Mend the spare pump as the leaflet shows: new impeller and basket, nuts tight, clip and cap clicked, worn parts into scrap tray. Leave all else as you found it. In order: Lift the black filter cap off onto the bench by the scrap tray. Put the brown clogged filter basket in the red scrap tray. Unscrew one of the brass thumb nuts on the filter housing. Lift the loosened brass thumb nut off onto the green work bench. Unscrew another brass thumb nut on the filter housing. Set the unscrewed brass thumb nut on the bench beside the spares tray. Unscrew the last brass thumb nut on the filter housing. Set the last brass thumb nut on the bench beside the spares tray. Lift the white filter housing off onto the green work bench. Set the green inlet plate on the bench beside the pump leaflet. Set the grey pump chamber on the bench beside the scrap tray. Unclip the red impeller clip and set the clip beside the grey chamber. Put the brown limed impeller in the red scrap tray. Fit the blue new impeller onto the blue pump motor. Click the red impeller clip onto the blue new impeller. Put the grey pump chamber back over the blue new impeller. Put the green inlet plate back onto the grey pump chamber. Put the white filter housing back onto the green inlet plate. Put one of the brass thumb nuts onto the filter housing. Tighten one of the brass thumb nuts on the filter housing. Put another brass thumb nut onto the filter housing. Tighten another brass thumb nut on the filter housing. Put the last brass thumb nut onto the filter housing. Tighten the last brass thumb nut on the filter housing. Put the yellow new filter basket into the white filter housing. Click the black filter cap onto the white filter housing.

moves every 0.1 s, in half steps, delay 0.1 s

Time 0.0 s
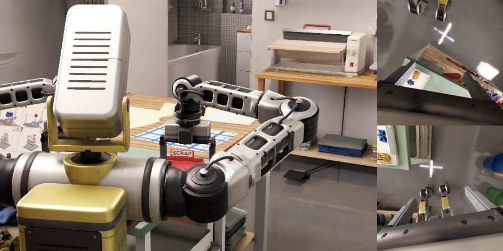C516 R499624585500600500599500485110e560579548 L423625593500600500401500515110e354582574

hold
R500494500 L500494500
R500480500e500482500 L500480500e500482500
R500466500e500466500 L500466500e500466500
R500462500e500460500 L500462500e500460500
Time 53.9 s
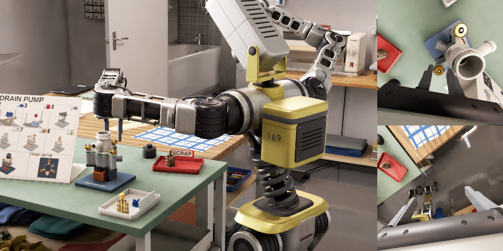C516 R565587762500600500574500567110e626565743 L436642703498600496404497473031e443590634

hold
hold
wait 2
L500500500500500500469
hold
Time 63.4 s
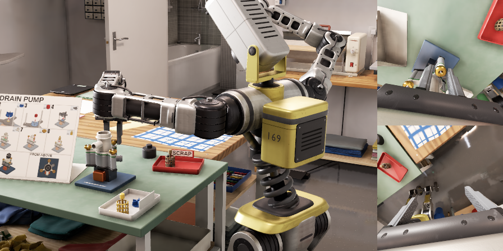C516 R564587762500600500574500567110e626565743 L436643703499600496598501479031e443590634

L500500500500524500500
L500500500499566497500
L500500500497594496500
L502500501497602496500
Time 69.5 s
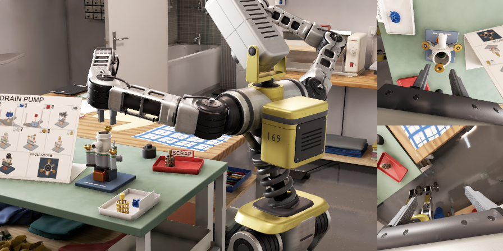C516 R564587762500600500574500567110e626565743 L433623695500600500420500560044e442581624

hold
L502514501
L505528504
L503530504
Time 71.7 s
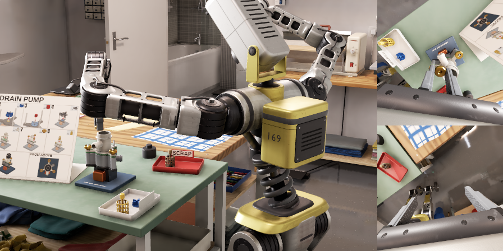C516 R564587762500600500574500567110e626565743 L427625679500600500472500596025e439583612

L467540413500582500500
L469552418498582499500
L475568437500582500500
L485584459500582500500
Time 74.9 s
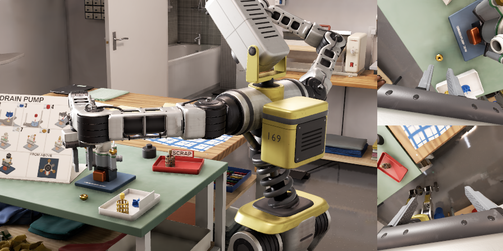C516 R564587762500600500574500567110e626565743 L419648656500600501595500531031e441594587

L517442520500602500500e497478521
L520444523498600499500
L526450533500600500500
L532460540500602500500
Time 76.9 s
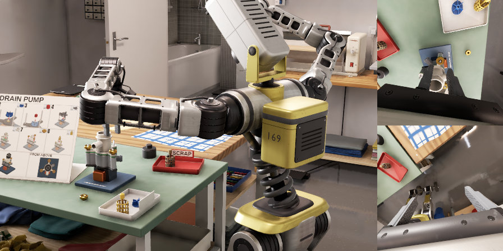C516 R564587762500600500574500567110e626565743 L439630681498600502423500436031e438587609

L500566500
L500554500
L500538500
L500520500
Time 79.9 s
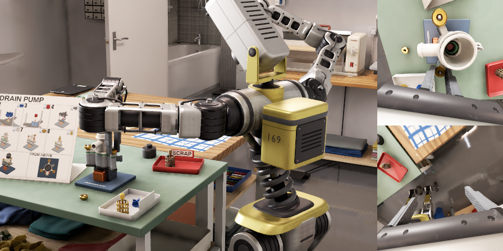C516 R565587762500600500574500567110e625565743 L439644681497600503566500575023e438593607

L498500499501496498508
hold
hold
L502498501500508500500
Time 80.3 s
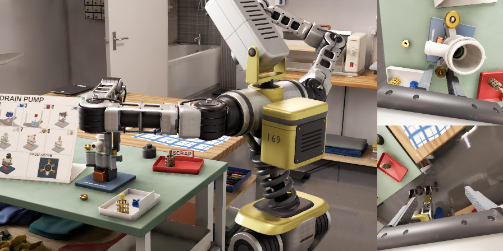C516 R564587762500600500574500567110e625565743 L438644681497600503549499587031e438593607

L502500501499548502500
L500498500498592504500
L500484500498612504500e500492500
L500470500496616503500e501482498
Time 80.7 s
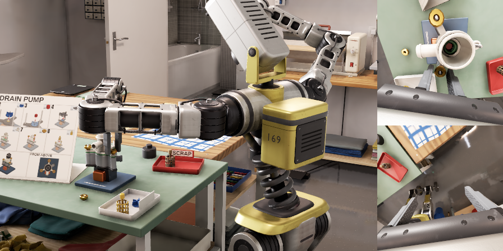C516 R564587762500600500574500567110e625565742 L439643681497600504577500564031e438593607

L500478500496616505500
L500494500496614505500
L500498500498614504500
L502500496498616504500
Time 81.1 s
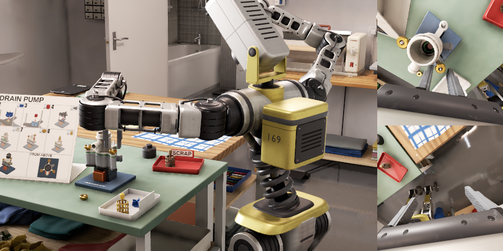C516 R564587762500600500574500567110e625565743 L439639681497600503598504483031e438591607

L502500496496616503500
L502500501496616505500e500496500
L501502503497614505500
L498500504498614504500
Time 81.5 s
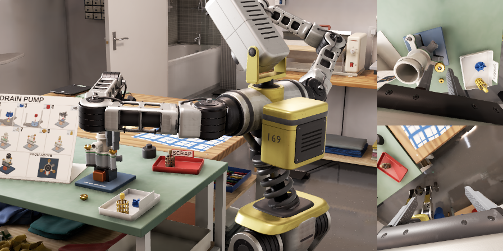C516 R564587762500600500574500567110e626565743 L439639680497600504550505413031e438591606

L497500501496616503500
L499504502496616505500
L500518500496614505500
L500528500497614505500e500504496
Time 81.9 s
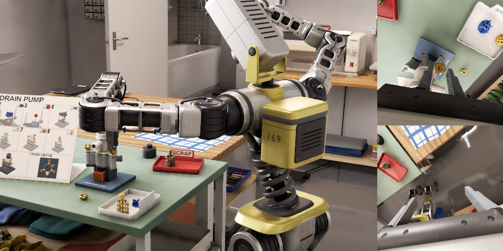C516 R564587762500600500574500567110e626565743 L439640681497600504465503406031e438592607

L498522499498616504500
L500506500496608503500
L500500500496566503500
L500500500499524502500
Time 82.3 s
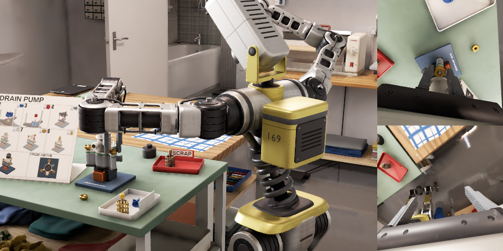C516 R564587762500600500574500567110e626565743 L439644681498600504407499464031e438593607

hold
hold
L500500500500498500469
hold
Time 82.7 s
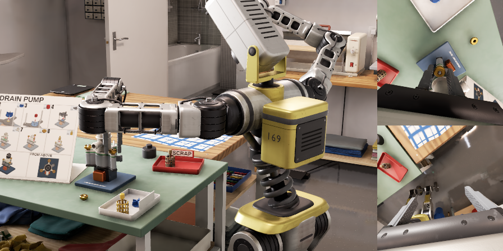C516 R564587762500600500574500567110e626565743 L439644681497600504403498474031e438593607

hold
hold
L500500500500492500500
L500500500501452498500
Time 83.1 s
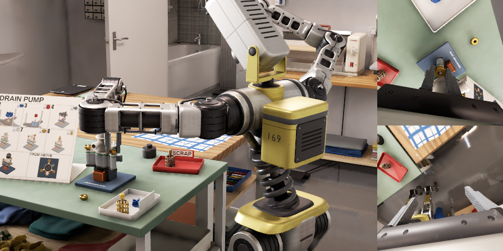C516 R565587762500600500574500567110e626565743 L439644681497600504404498473023e438593607

L500498500504408497500
L500498500504388495500
L500498500504386495500
L500498500504386495500e500496500
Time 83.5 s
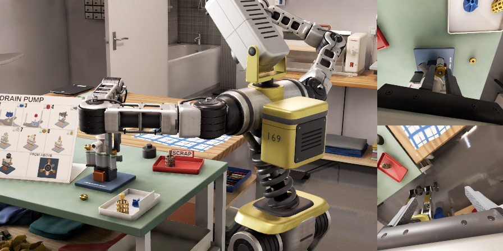C516 R564587762500600500574500567110e626565743 L439644681497600503442501419023e438594607

L500498500505384494500
L500498500507384495500
L500498500506384496500
L500498500506384496500e501496494
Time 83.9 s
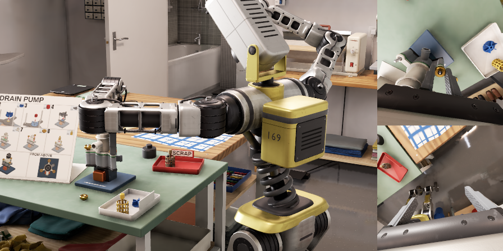C516 R564587762500600500574500567110e626565743 L439644681497600502525503403023e438593607

L500498500506386496500
L500498500506386496500
L500498500505384498500
L500498500505384498500
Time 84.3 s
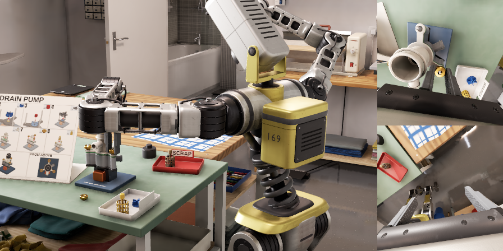C516 R564587762500600500574500567110e626565743 L439644681498600503590503457023e438593607

L500498500505384498500
L500498500504384497500e500496500
L500498500504386497500
L500498500504386495500
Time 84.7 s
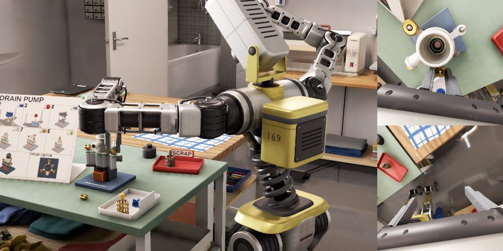C516 R564587762500600500574500567110e626565743 L439644681497600503591501541023e438594607

L500498500504392495500
L500500500502432496500
L500500500501476498510
L500500500501496498508
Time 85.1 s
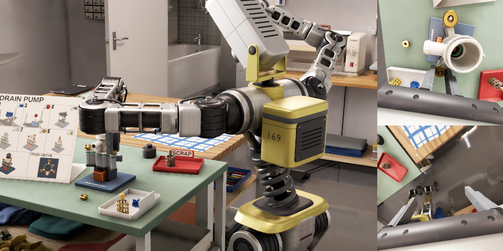C516 R565587762500600500574500567110e626565743 L439643681497600503550499587023e438594607

hold
L500500500
L500500500500508500500
L500500500499548502500e501494498
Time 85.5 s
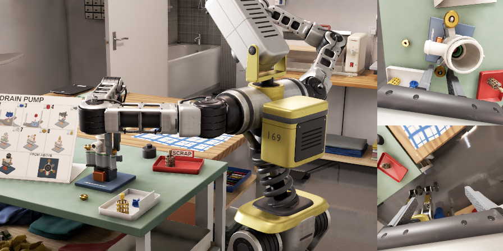C516 R564587762500600500574500567110e626565743 L439643681497600503550498587031e438594607

L500498500498592504500
L500482500498612504500
L500470500496616503500
L500478500496616505500
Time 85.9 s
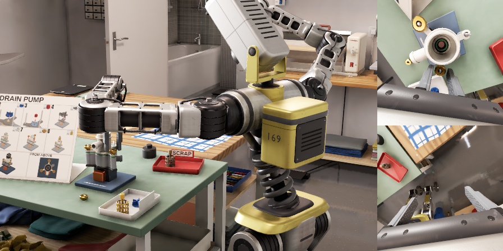C516 R564587762500600500574500567110e626565743 L439641681497600504593501536031e438593607

L500494500496616505500
L501500498498614504500e500498496
L502500496498614504500
L501500498497616505500
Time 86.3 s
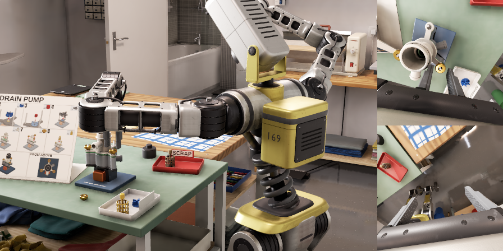C516 R564587762500600500574500567110e626565743 L439639680497600504588504452031e438592607

L500500500496616505500
L499500502496614505500
L498502504496614503500e501492503
L499502502496616503500
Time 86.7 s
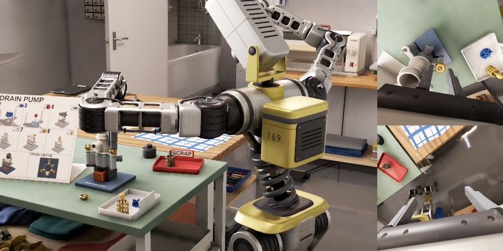C516 R564587762500600500574500567110e626565743 L439639681497600504520504402031e438593607

L499500502497616505500
L500514500496616505500
L501530498496614505500
L500524500496614503500
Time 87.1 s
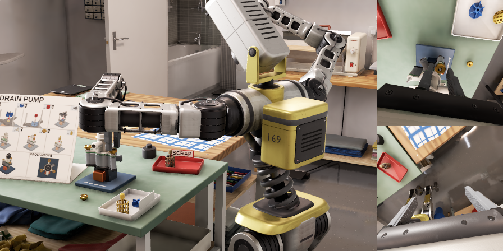C516 R564587762500600500574500567110e625565742 L439640681497600504446501416031e438592607

L500508500496608503500
L500500500499568502500
hold
hold
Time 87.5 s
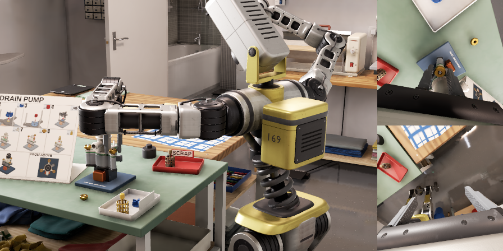C516 R564587762500600500574500567110e625565743 L439643681498600504404499474031e438594607

hold
L500498500500500500469
hold
L500500500
hold
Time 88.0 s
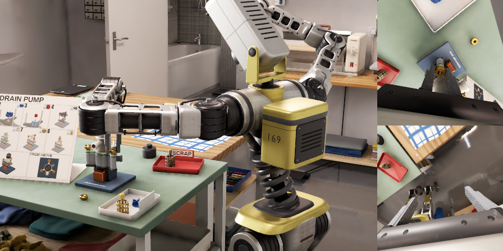C516 R564587762500600500574500567110e625565743 L439643681498600504404499474023e438594607

L499500502500474500500
L497500501501428498500e500494500
L497500501504396497500
L497500501504386497500
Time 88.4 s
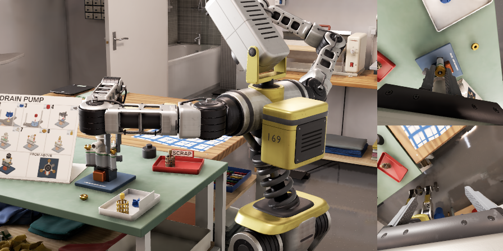C516 R564587762500600500574500567110e626565743 L439643681497600503413499451023e438594607

L497500501504384495500
L499500502506384496500
L499500502506384496500e500498496
L497500501506384496500
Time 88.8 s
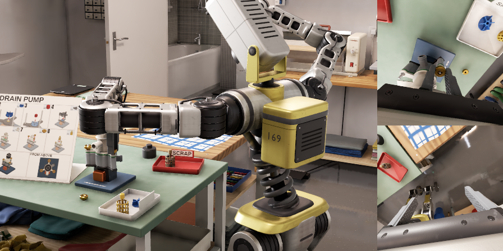C516 R565587762500600500574500567110e626565743 L439643681497600502481502402023e438594607

L497500501506384496500
L497500501506384496500
L499500502508384497500
Re498500499 L497500501507384499500e501496494
